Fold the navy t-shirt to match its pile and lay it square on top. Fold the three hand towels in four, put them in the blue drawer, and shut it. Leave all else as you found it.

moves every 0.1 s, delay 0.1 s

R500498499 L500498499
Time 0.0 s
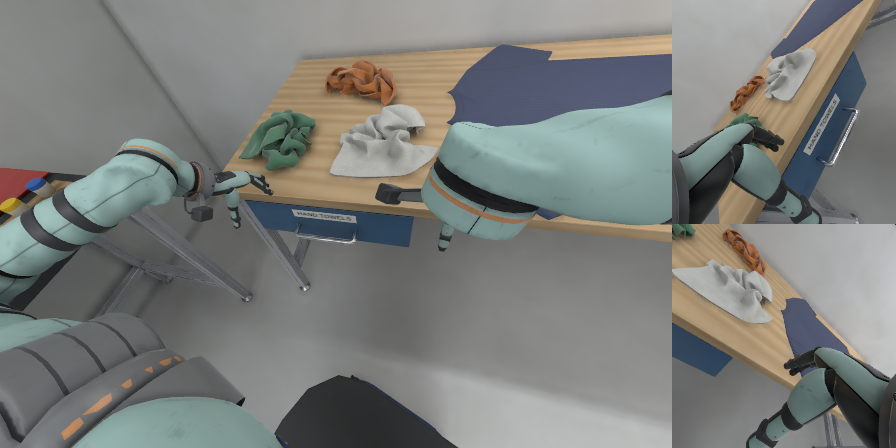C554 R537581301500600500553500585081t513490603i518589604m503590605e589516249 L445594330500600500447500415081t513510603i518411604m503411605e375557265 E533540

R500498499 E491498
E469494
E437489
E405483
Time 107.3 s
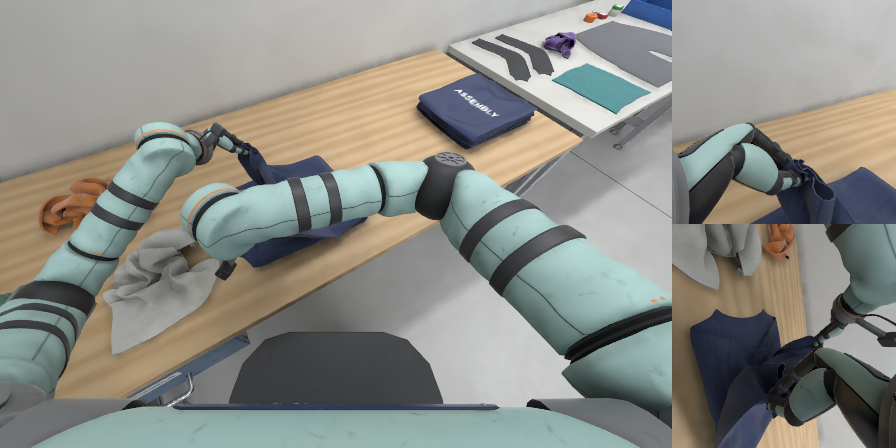C559 R475604314546585527438509578000t512526603i517536603m503535603e544567302 L449604363556576533547503412000t512473605i517460605m503460607e401596268 E500553

B500500500
hold
hold
hold
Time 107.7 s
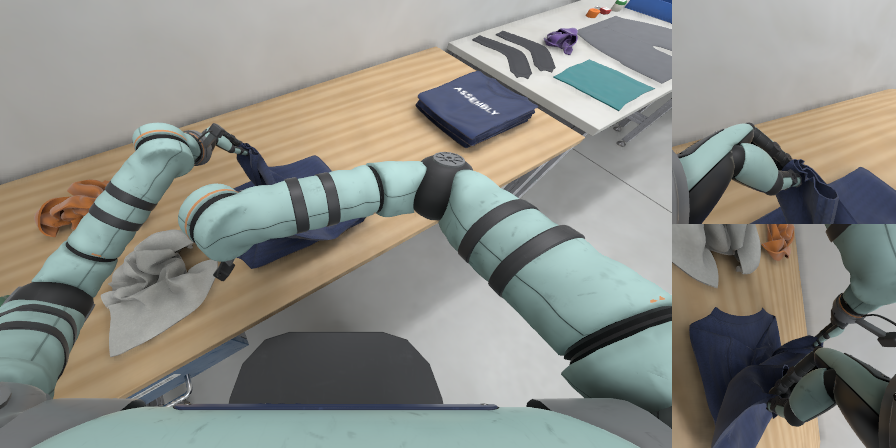C559 R474604313546585527438509578000t512526603i517536603m503535603e541567301 L448604362555577532547503412000t512473605i517460605m503460607e398596266 E500553

hold
hold
hold
hold
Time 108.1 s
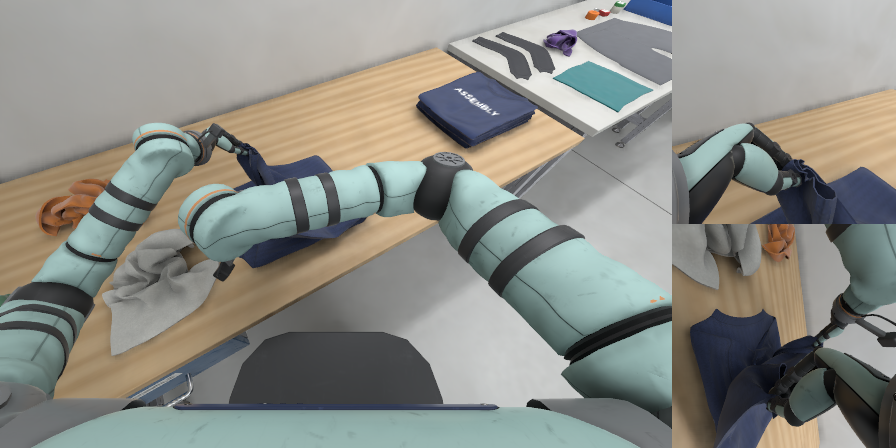C559 R474604313546585527438509578000t512526603i517536603m503535603e541567301 L448604362555577533547503412000t512473605i517460605m503460607e398596266 E500553

hold
hold
R503498499 L503498500 B500501501
R507498501500501500500 L508498502500501500500 B499502504
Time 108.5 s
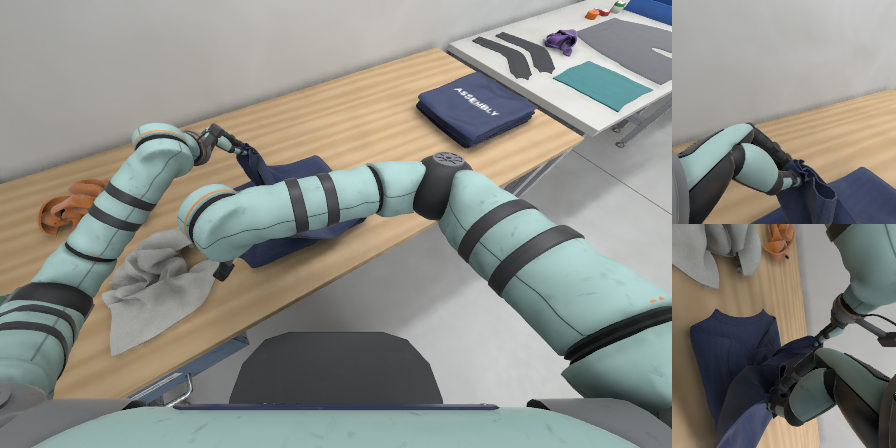C559 R474604313546585527438509578000t512526603i517536603m503535603e541567301 L448604362556577533547503412000t512473605i517460605m503460607e398596267 E500553

R510499503500502500500 L513498504500502500500 B498503508
R513499503500503500500 L518498505500502500500 B498504511
R516498503500503500500 L522498506500503500500 B498505514
R519498505500503500500 L525498508500504500500 B497507517
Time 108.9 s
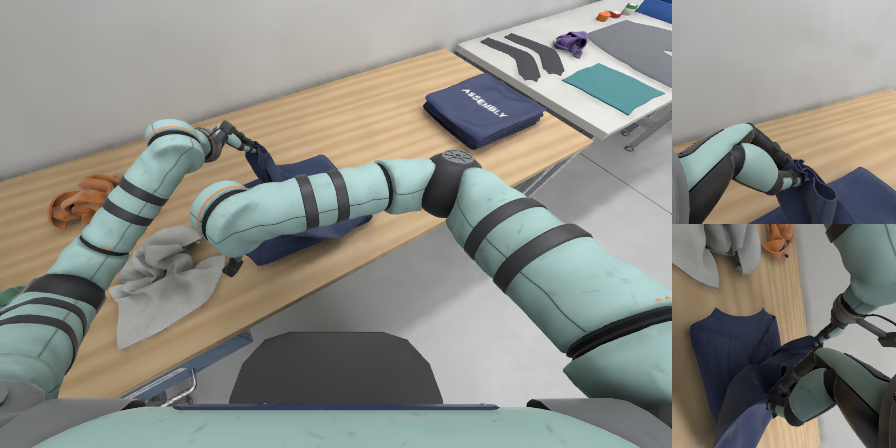C559 R479604315546585525440509580000t512526603i517536603m503535603e545567302 L454604365556577531545503411000t512473605i517460605m503460607e402596270 E500553

R522498506500504500500 L528499509500504500500 B497508520
R523498505500505499500 L529498508501504500500 B496508521
R524498505500504499500 L531498508501504500500 B496508521
R524498504500504500500 L532497507500504500500 B496508521
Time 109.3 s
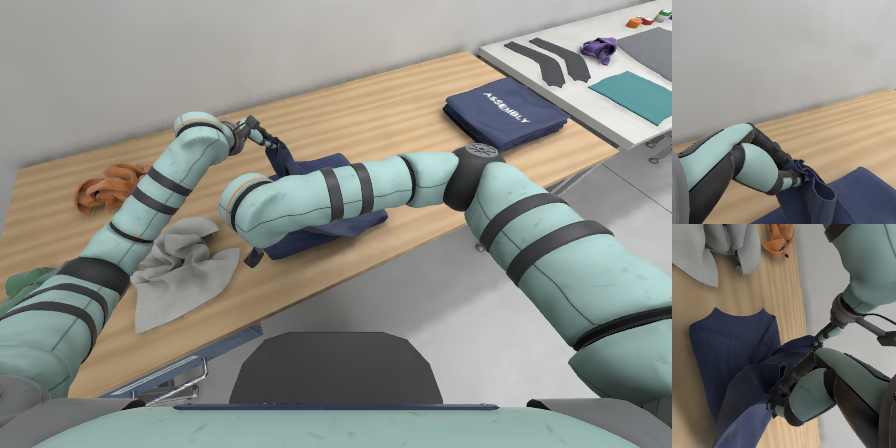C559 R488604318548585522445509583000t512526603i517536603m503535603e553566303 L466604369558576527539503408000t512473605i517460605m503460607e409596277 E500553

R523499504500505500500 L532498507500504500500 B497508520
R522499504500504500500e517502501 L529498506500504500500 B497507519
R519499503500503500500e516502500 L525498505500503500500 B497507517
R517498502500503500500e513500500 L521498504501503500500 B497506515
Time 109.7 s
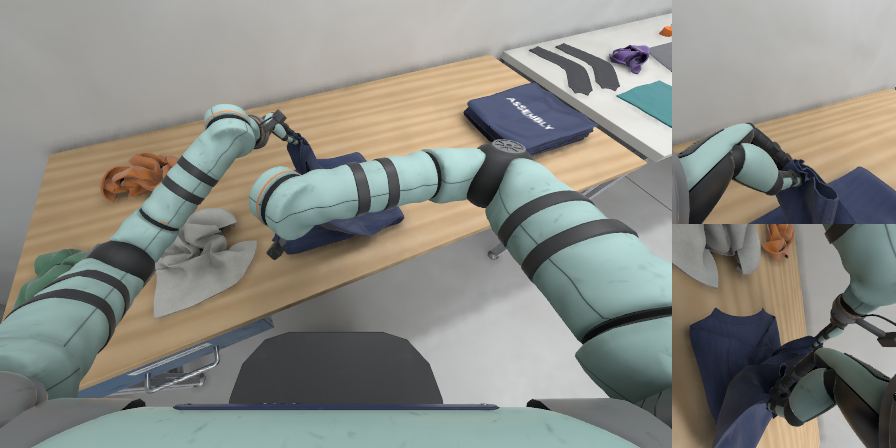C559 R498604320549585519450509586000t512526603i517536603m503535603e561565305 L479604372560577523533503406000t512473605i517460605m503460607e418595283 E500553

R513498501500503499500 L517498502 B498504511
R509498500 L512498501500501500500 B499503508
R506498500500501500500 L507498500
L503498500
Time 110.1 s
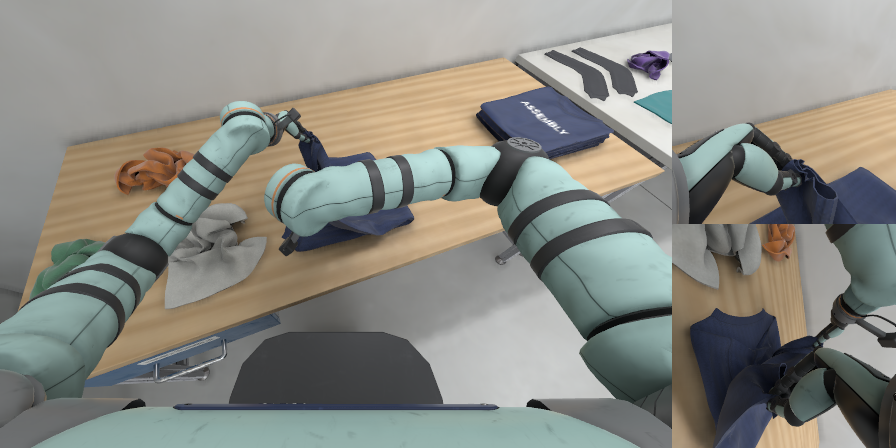C559 R502604321550585518453509588000t512526603i517536603m503535603e565565305 L486604374561577522531503405000t512473605i517459605m503460607e422595286 E500553

hold
hold
hold
hold
hold
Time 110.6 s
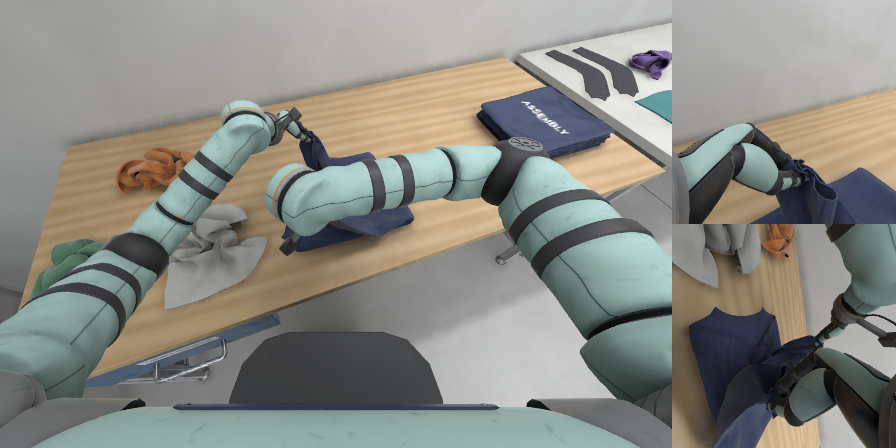C559 R503604321550585518453509588000t512526603i517536603m503535603e565565305 L486604374561576522531503405000t512473605i517459605m503460607e422595286 E500553

hold
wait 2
R498501498 L497501498501500499500
R494504498500499499500 L494504498501500498500
R490508498500499498500 L489508498501500497500
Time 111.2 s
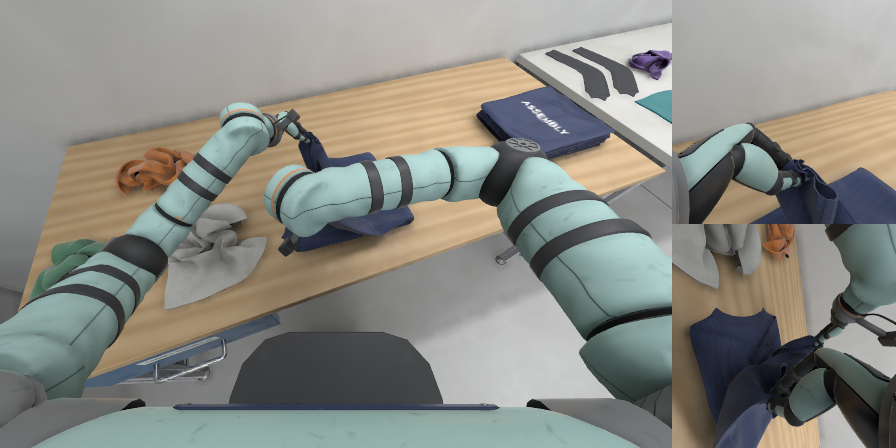C559 R502605321550585518453509588000t512526603i517536603m503535603e564565305 L485605373561576523531503405000t512473605i517459605m503460607e421595285 E500553

R487511497500499498500 L486511498502500496500
R487512497501498498500 L486513497502500495500
R487512497501498497500 L487513497502500495500
R488513497500499497500 L488513497502500496500
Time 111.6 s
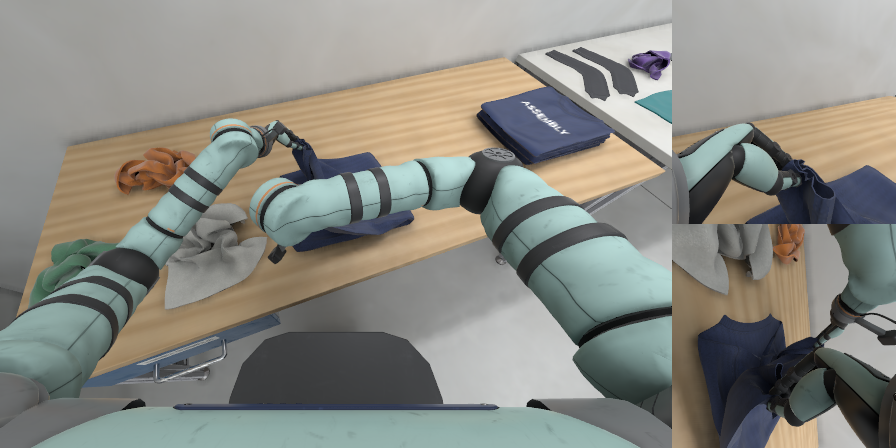C559 R496610320553583519451511587000t512526603i517536603m503535603e559568304 L479610373566571524531503405000t512473605i517460605m503460607e418598280 E500553

R489513497500499498500 L488514497502499496500
R490514496501499498500 L489514496502499495500
R490514496501499498500 L489515496502500495500
R490514496501499498500 L489515496502500496500
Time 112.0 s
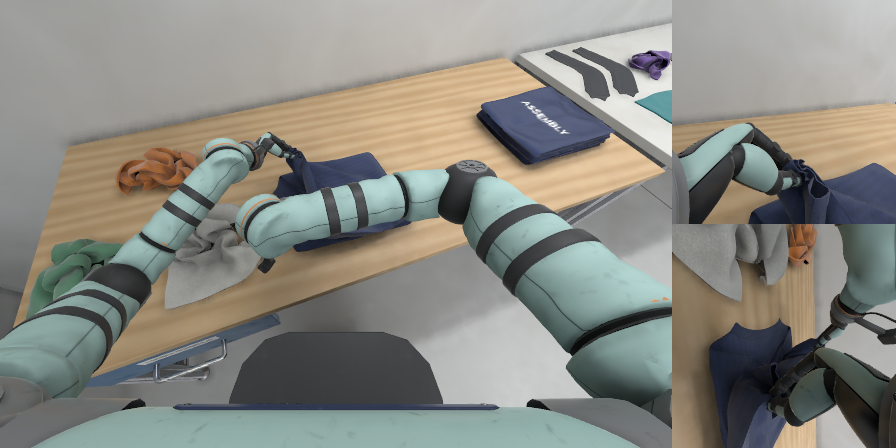C559 R491617319556580520451513586000t512526603i518536603m503535603e552572302 L474617372571565526532504405000t512473605i517459605m503460607e414601275 E500553

R490515496501500498500 L490516497502500496500
R491516496501500498500 L491516497502500496500
R492515496501500498500 L492515496501500496500
R494511497501500499500 L494511496501500496500
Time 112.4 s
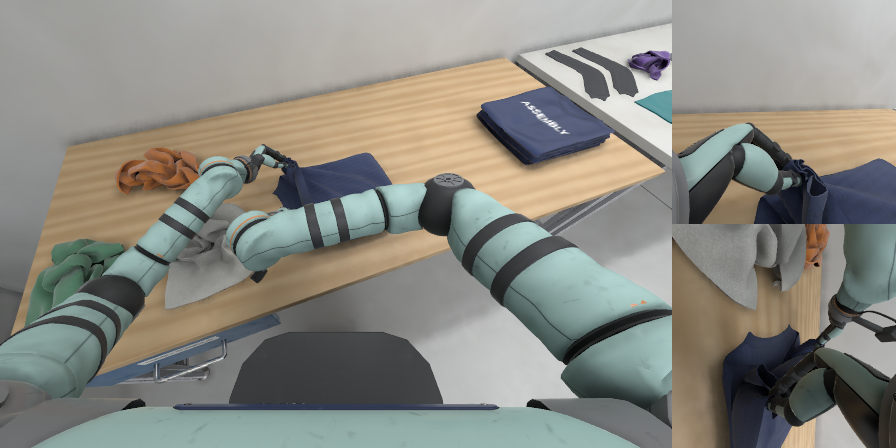C559 R487625318559578521451514586000t512526603i518536603m503535603e546576299 L469625371575560528532505405000t512473605i517459605m503460607e412604270 E500553

R497508497501499499500 L496508497
R499504497 L498504498
hold
L501498499500500500500
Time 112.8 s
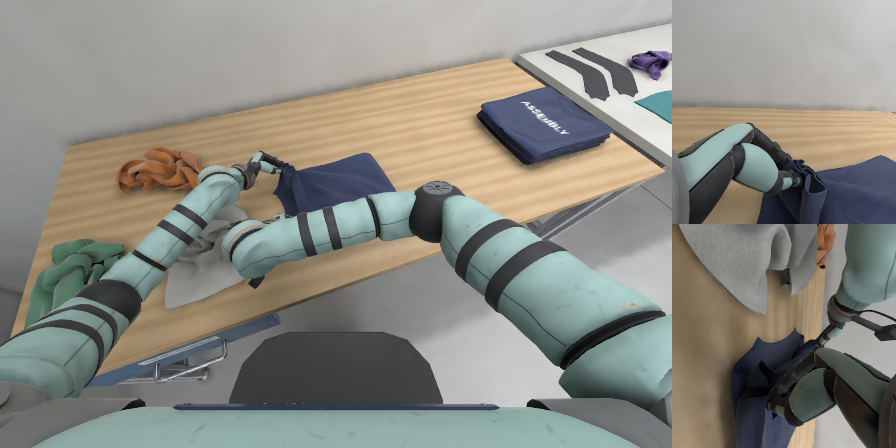C559 R485628318560576522451513586000t512526603i518536603m503535603e543578298 L468628370577558528532504405000t512473605i517459605m503460607e411604268 E500553

hold
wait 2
R500499499501500499500 L500499499501500498500
R499501499501500497500 L499501499502500496500
R498503498501500495500 L498503498502500494500
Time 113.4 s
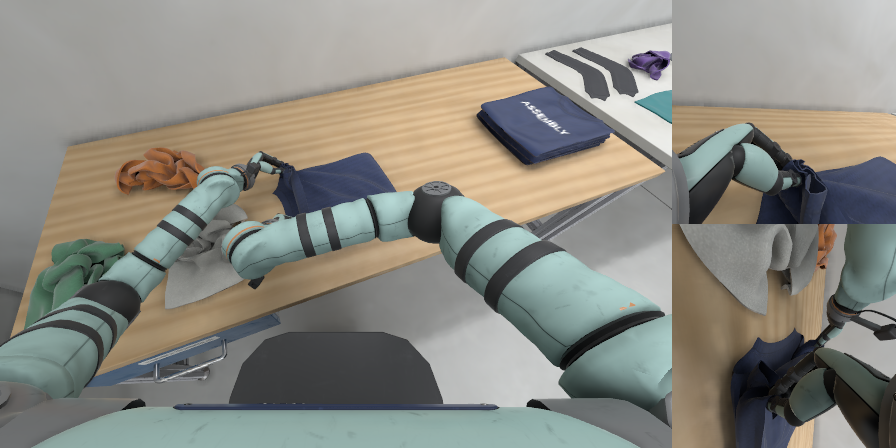C559 R485628318561576523451513586000t512526603i518536603m503535603e542578297 L467628370578556529532504405000t512473605i517459605m503460607e411604268 E500553

R497503498502500494500e487497496 L497503498503500493500
R497503498503500494500 L497504498503500492500
R497503498503500494500 L498504498503500492500
R497504498503500494500t504528488 L499503498503501492500
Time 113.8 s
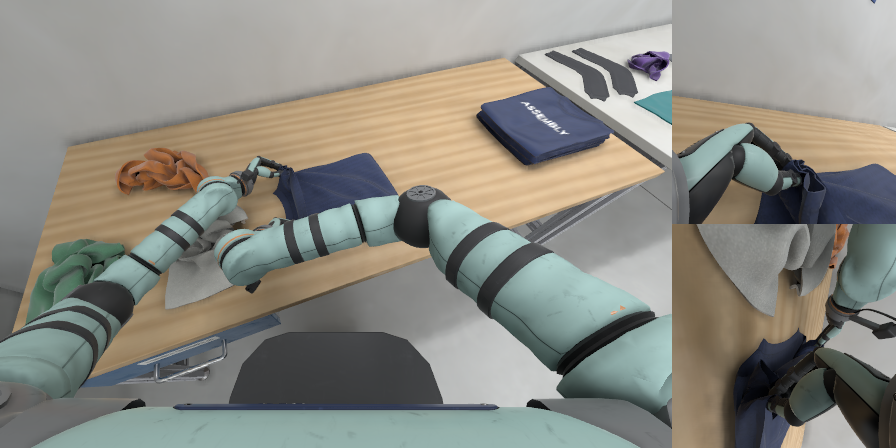C559 R483631318568569525453515587000t512526603i518536603m503535603e537577296 L466631370584545531532504405000t512473605i517459605m503460607e409603268 E500553

R497504498502500494500 L498503498503500493500
R498502498502500496500 L496503499502499494500
R499501498502500497500 L497502498501500495500
L498500498501500498500
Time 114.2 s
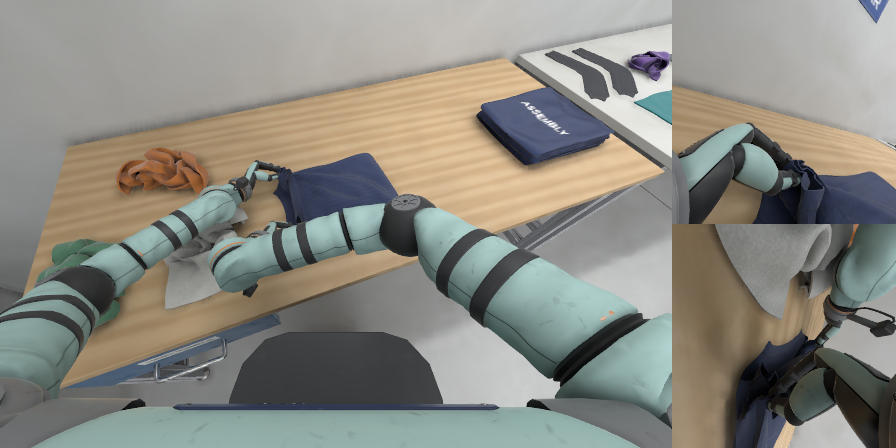C559 R482632317573562527454516587000t512526604i518536603m503535604e532579293 L465633370588535533533505406000t512473605i517459605m503460607e404597271 E500553

hold
hold
hold
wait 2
L502497498
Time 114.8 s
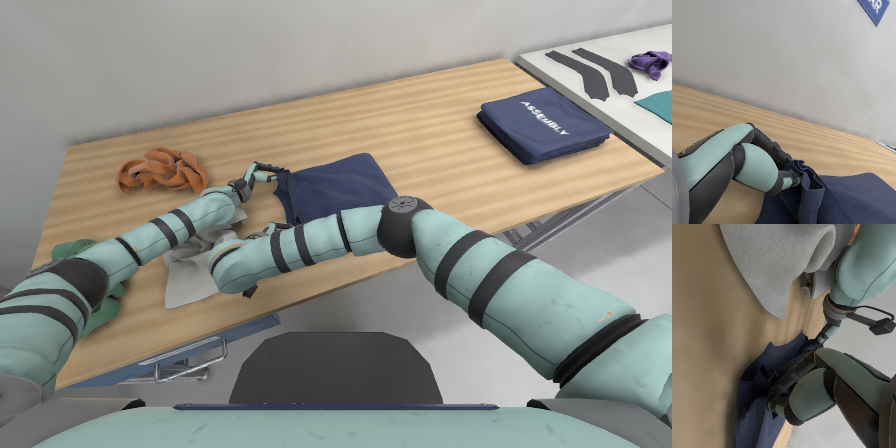C559 R482633317574562528454516587000t512526604i518536603m503535604e531579292 L464633370588534533533505406000t512473605i517459605m503460607e402594273 E500553

hold
hold
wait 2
Rt503525490i498487492m501496497 Lt504469485i498517491m501509493
Rt502510497i500504500m500511501 Lt502487495i500500499m500495498
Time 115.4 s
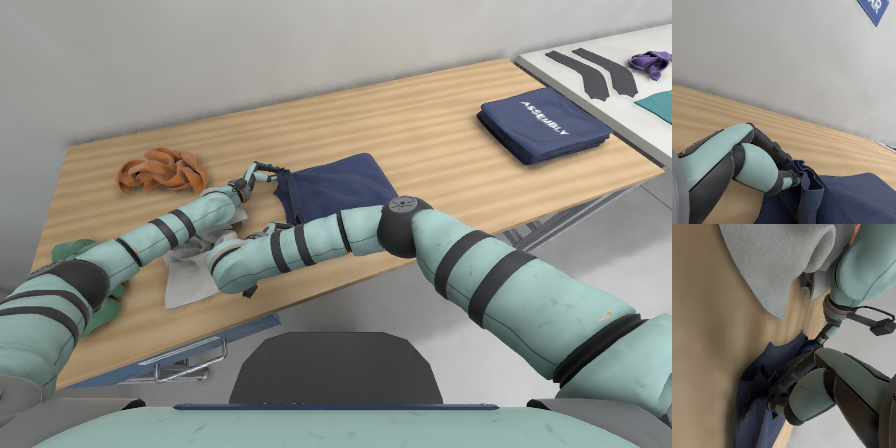C559 R482633317574562528454516587000t512526604i518536603m503535604e531579292 L465633370588534533533505406000t512473605i517459605m503460607e402594273 E500553

Rt501491501i501525504m499526503 Lt500508499i500479502m500477501
Rt500483501i501528502m499527502 Lt500518499i500475500m499473500
Rt500479501i499523500m501519500 Lt500522500i499477499m499478498
Rt500488500i499513498m501512499 Lt500514500m500490498
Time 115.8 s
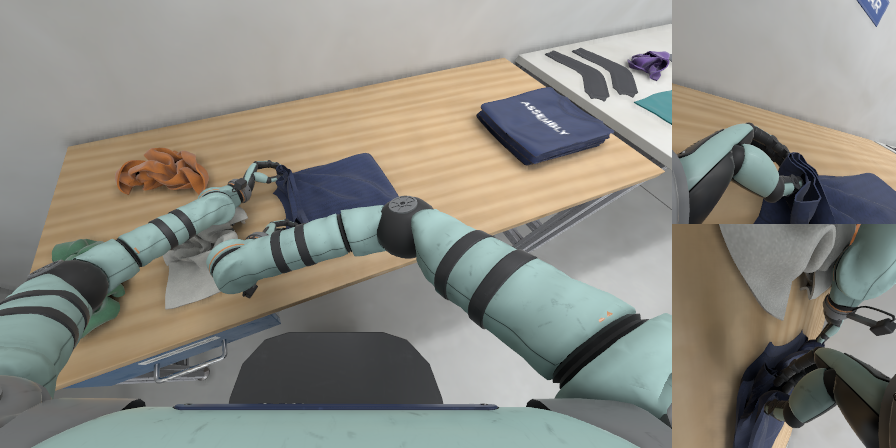C559 R482633317574562527454516587029t513518604i518559607m502560606e531579292 L465633370588534533533505406030t513481604i518440606m504437607e402594273 E500553

Lt500505500i500495500
Ri500503500
hold
hold
hold
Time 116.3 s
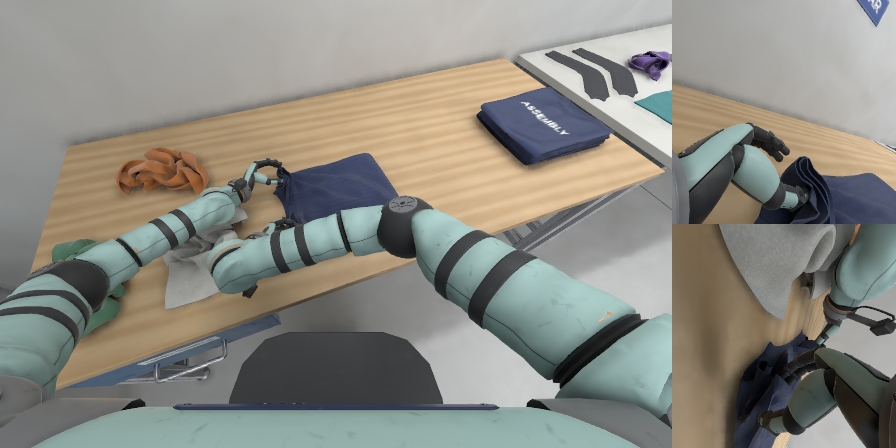C559 R482633317574562527454516587046t513510604i518568605m503568605e531579292 L464633370588534533533505406046t513490604i518432606m503431605e402594273 E500553

L501498499
hold
R501498498 L500497499
hold
R500499498
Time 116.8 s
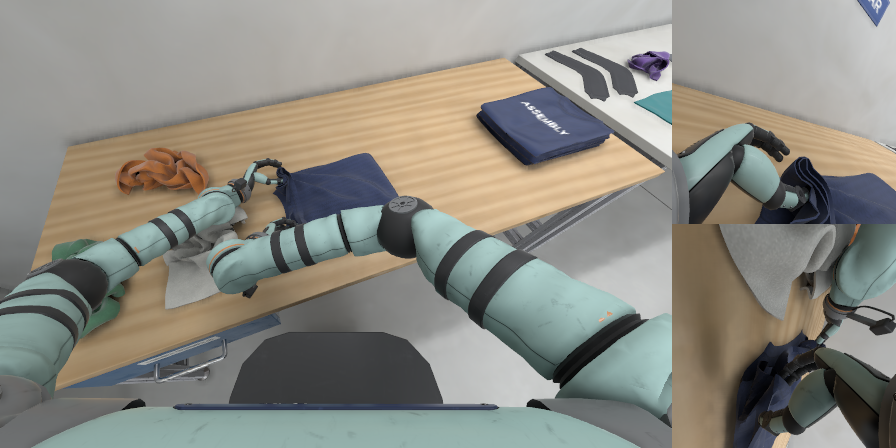C559 R482632317574562527454516587046t513510604i518568605m503568605e531579292 L464633370588534533533505406046t513490604i518432606m503431605e402594273 E500553

L501498498
L500498498
R501498498
L501498499
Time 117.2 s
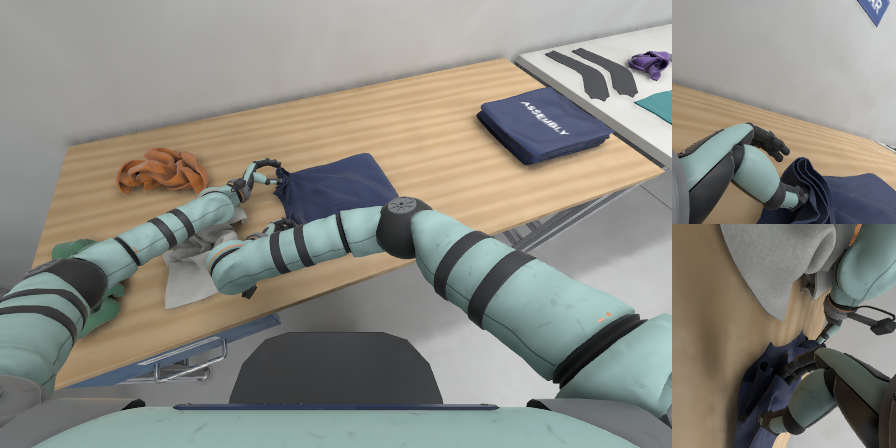C559 R482633317574562527454516587046t513510604i517568605m503568605e531579292 L464633370588534533533505406046t513490604i518432606m503431605e402593273 E500553

L501498499
hold
L501498498
hold
hold
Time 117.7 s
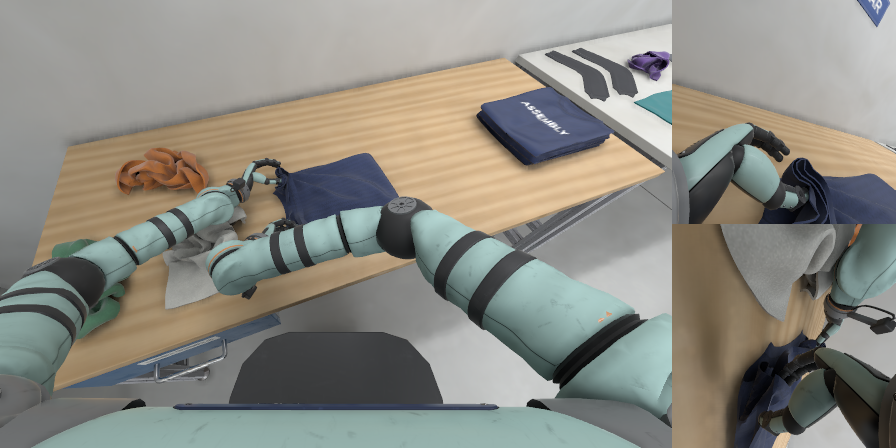C559 R482633317574562527454516587046t513510604i517568605m503568605e531579292 L464633370588534533533505406046t513490604i518432606m503431605e402593274 E500553

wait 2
R499496497499500503500 L498496498499500503500
R496493496499500506500 L494493497498500506500
R494490495499500509500 L491490496497500509500
R494489493499499512500 L487489495496500511500
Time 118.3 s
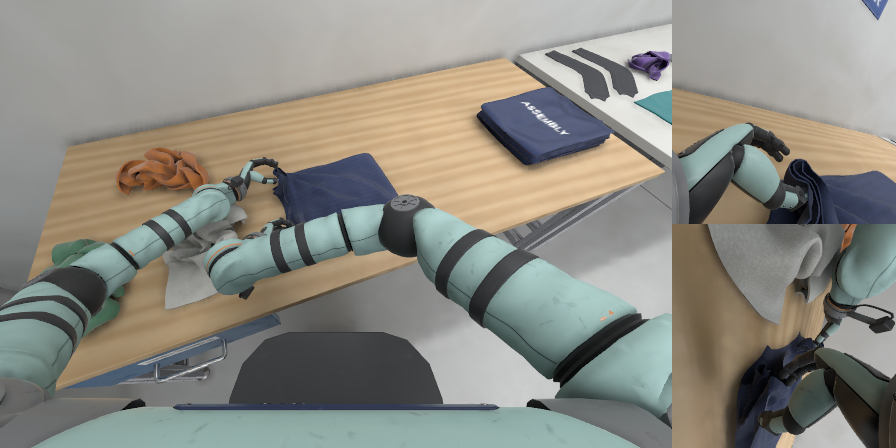C559 R480631316570566527453514587046t513510604i518568605m503568605e532579292 L461632369586540532533505406046t513490604i518432606m503431605e402595271 E500553

R496489493499499513500e511494509 L488489496495500513500
R498488495499500513500e511489511 L493488498495500513500
R501489496499500513500e513491510 L497489500495500513500
R503489497499500513500 L500489502495501513500
